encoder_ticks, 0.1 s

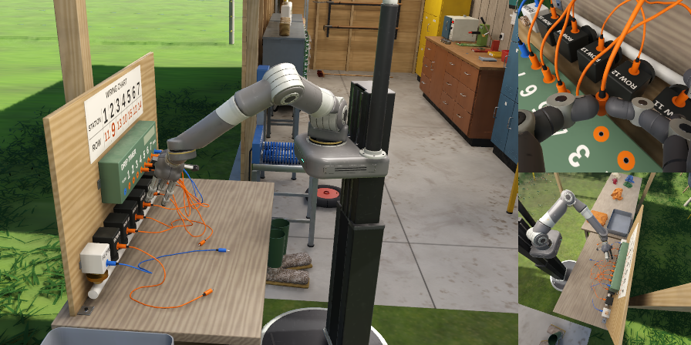R joints -55 61 -53 102 -21 36 -65, 666 -40 265, 29 -71 -64, 15 70 -70, 6, tips 0 -18 158, 30 94 177, 0 11 161, -30 93 177. Torso joints 942. Base. Camera 589 1739 1005, -15 -91 -38, -99 15 3
1418,2745,1450,3210,1810,2457,1313,6,0,-18,158,30,94,177,0,11,161,-30,93,177,942,0,0,2048

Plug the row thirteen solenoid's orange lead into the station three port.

1423,2765,1443,3187,1813,2462,1329,0,0,-7,151,30,93,177,0,-3,152,-30,94,177,942,0,0,2048
